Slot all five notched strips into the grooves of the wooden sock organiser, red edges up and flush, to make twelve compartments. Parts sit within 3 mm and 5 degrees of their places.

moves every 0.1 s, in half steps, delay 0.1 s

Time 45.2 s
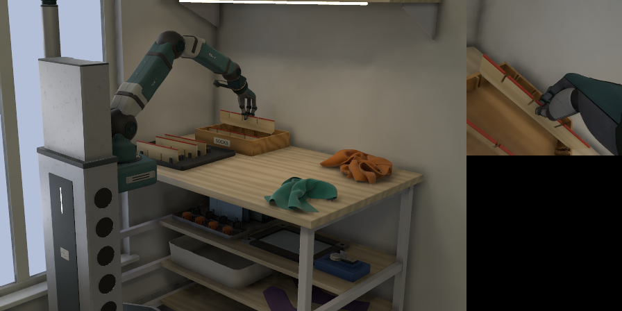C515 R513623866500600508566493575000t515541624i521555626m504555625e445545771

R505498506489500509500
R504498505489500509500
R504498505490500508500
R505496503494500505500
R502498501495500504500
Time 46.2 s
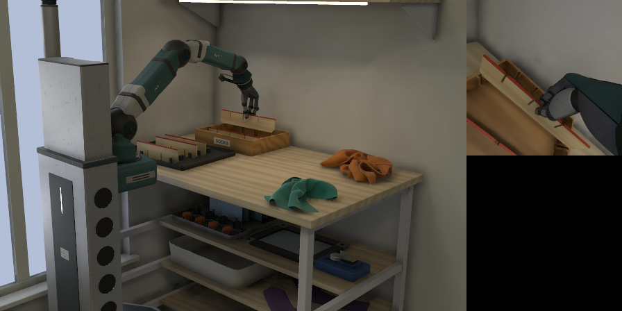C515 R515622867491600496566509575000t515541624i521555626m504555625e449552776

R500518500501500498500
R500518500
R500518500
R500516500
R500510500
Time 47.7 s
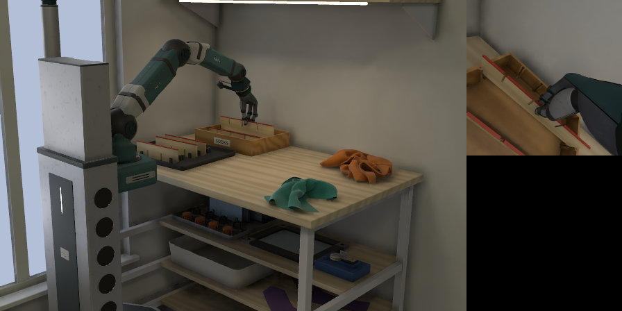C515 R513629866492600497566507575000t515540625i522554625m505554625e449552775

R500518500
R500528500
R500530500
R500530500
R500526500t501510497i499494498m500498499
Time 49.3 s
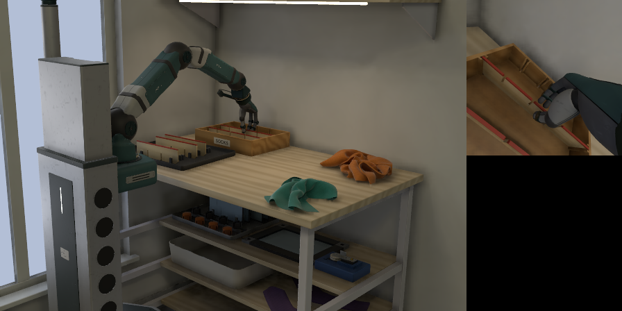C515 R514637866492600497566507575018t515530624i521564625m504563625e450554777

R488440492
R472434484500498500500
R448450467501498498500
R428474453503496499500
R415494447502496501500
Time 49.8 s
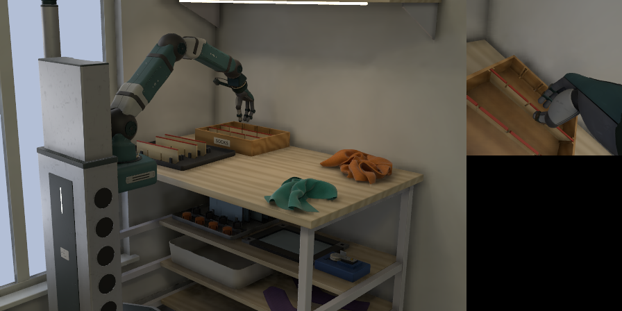C515 R508624862492600498565506576018t515530624i521564625m504563625e445545771

R412502444502494501500
R412506444502494501500
R410506443502494501500
R410506443502494501500
R409506445502494501500
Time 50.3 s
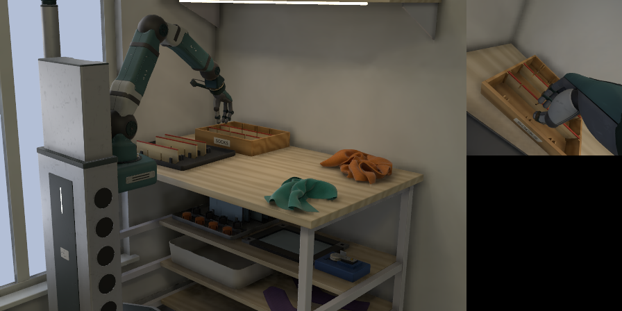C515 R483624846493600501561504579018t515530624i521564625m504563625e428528754

R411506446501494503500
R411506446502494504500
R415506447502494504500
R420506450502494504500
R437504464
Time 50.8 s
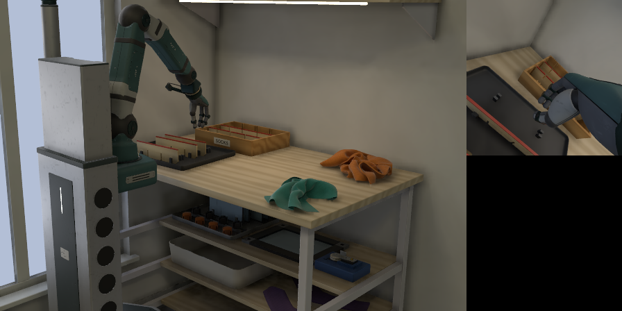C515 R461626831492600503557502582018t515530624i521564625m504563625e417521739

R457502478501498503500
R476502489
hold
R497500501
R499500502500500500500
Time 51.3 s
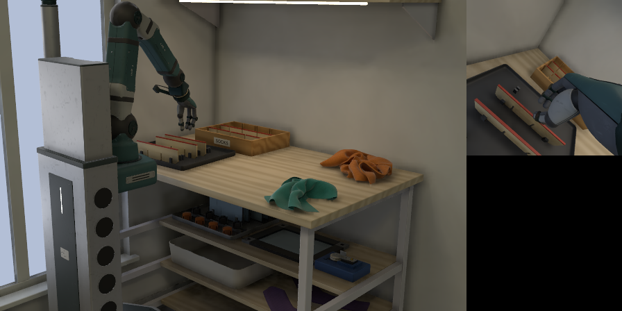C515 R453626827490599504556502583018t515530624i521564625m504563625e414521735

hold
R500500500
R500502500
R497516501
R494532501500498500500
R496540502
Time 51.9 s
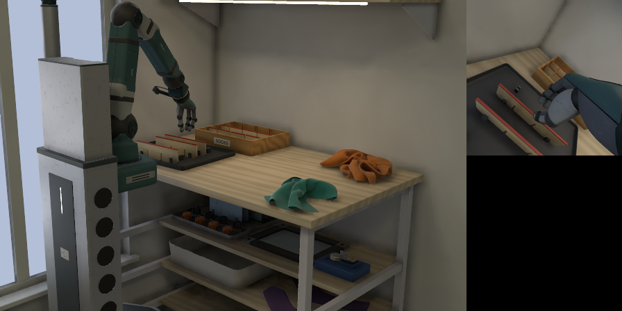C515 R452629827490599504555502583018t515530624i521564625m504563625e415521737

R497542501t500504500i500495500m500496500
R498538499
R498532499i500495500
R500518500t500503501i500495500m500496501
Rt500503500i500495500m500496500
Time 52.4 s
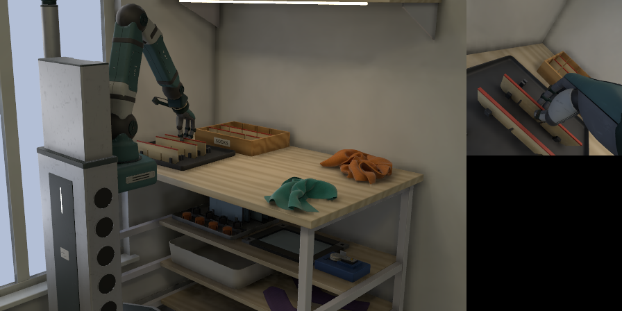C515 R452638827490599504555502584010t515534624i521559625m504559625e418522743

Rt500504500i500495500m500496500
Rt500505500i500494500m500495500
Rm500495500
Rt500501500i500497499m500498500
R500498500t500504498i500495498m500500499
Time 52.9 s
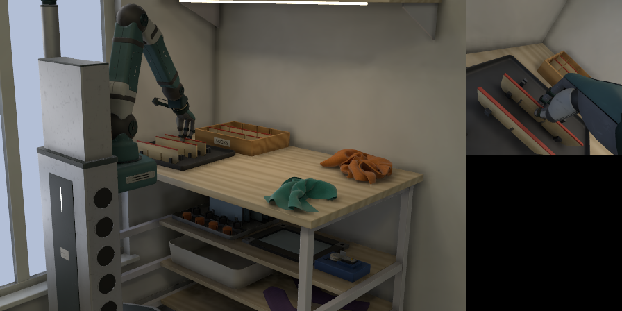C515 R452638827490599504555502584002t515537625i521554627m504553626e418523743

R500486500t501509497i499493497m500500499
R500470500t501510497m500499499
R500458500
R500450500t500507498
R500442500
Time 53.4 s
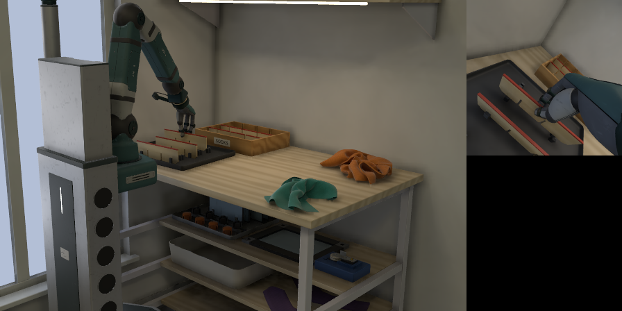C515 R452632827490599504555502584000t515538624i521553626m504553625e416521739

R500434500i500494498
R500444500t501506498
R500462500
R500482500
hold
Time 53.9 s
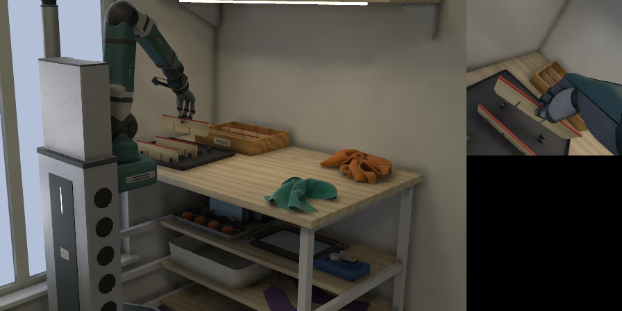C515 R452618827490599504555502584000t515538624i521552626m504554625e412520731

R500498500i499496498
Rt502506498
R501498503498498499500
R508492510495490494500
R515484520492478487500
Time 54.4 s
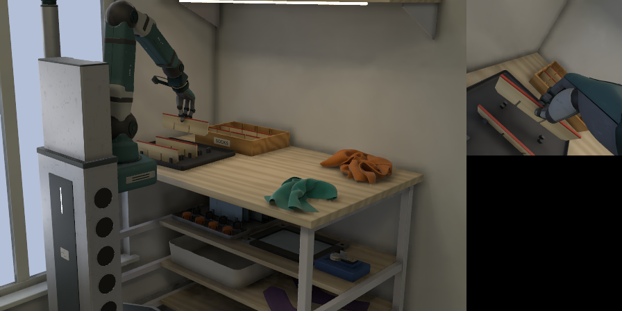C515 R452617828492600502552503585000t515538624i521553625m504554625e412520731

R525480534486464478500
R533482544480450472500
R535486551477444470500
R535490551478442468500
R536492549478440468500
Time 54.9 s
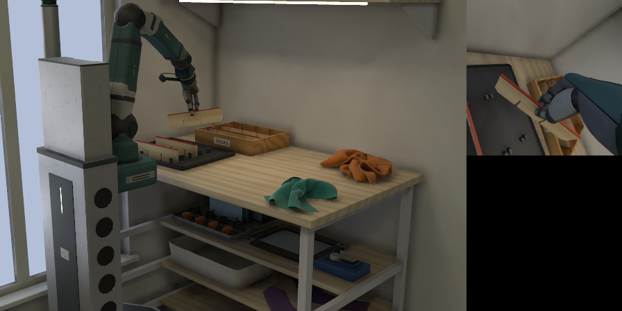C515 R460613837515598488518509598000t515538624i521553625m504554625e416522740

R538492548480440469500
R538494548480440469500
R538496548480438469500
R539498546479438471500
R540502544480438472500
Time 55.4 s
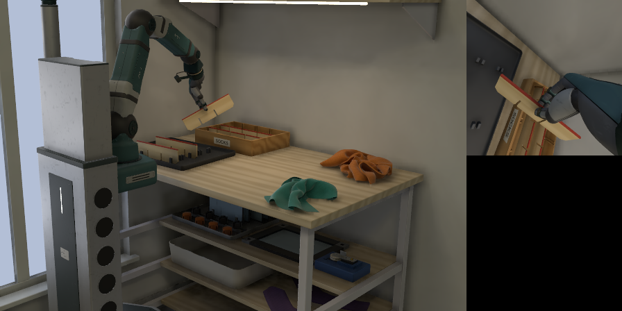C515 R472612850549586488469530590000t515538624i521553625m504554625e423527754

R538504543480438472500
R538510540482442473500
R530528530486456481500
R524546519492474487500
R528546516497488493500
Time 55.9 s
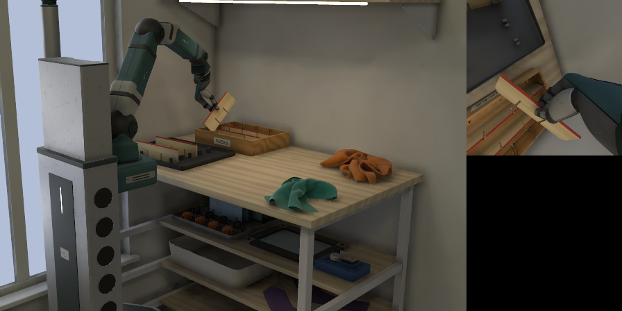C515 R481615860568573504441552562000t515538624i521553625m504554625e428534766

R536538518498496496500m500497499
R540532516499498497500
R534524511499500497500
R523504509497502501500
R516486509496504502500
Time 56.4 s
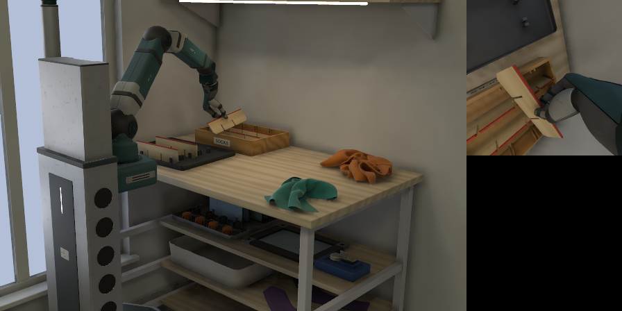C515 R490624864570571505440555558000t516538624i521552625m504553625e434541773

R519486511494508505500
R523494513492510509500
R523502516490510508500
R521502515490510508500t499506498i500496499m500497498
R521502512493508507500
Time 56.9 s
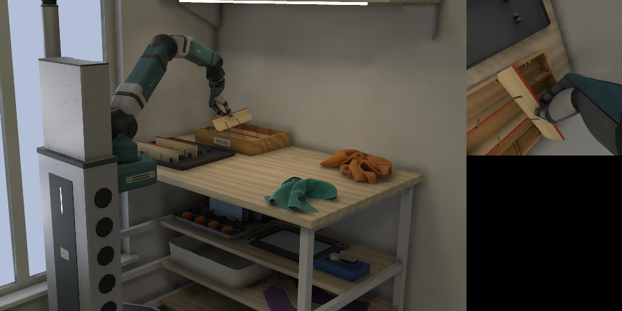C515 R495622868565576493441555559000t516537624i521553625m504553625e439550780

R521502512493508507500
R515502510494506505500
R510502507495504504500
R506500502
R504500501500502500500
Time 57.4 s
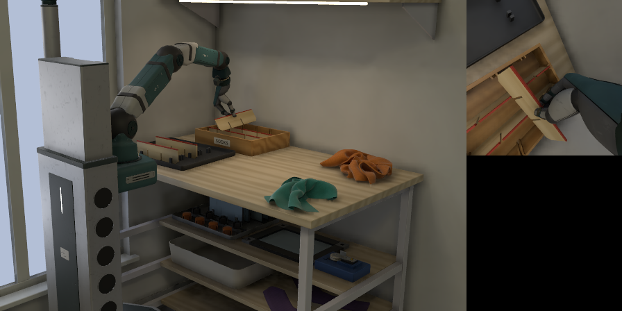C515 R498623870561578486441556559000t516537624i521552626m504552624e443558785

R503498499
hold
hold
hold
R500506500496498502500
R498510499493496503500
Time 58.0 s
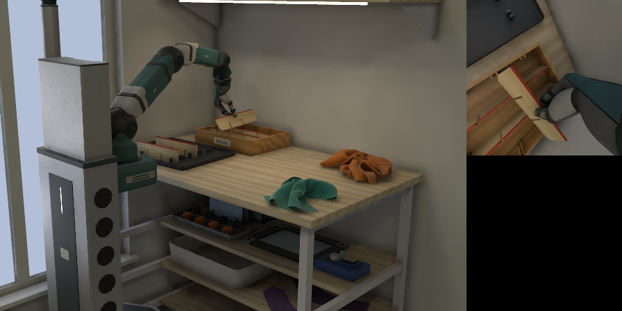C515 R499623870561578486442556559000t516537624i521552626m504552624e443558785

R498514499491496503500
R499512497492498504500
R501514498
R503514499
R500514500500498500500
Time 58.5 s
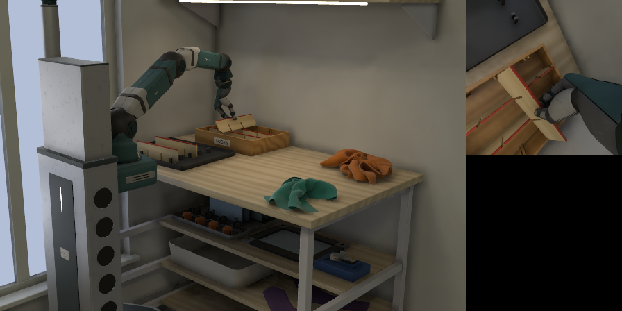C515 R499627869559579482439558554000t516537624i521552626m504552624e444563788

R500516500
hold
hold
hold
R504500498t499503499i500498499m500499499
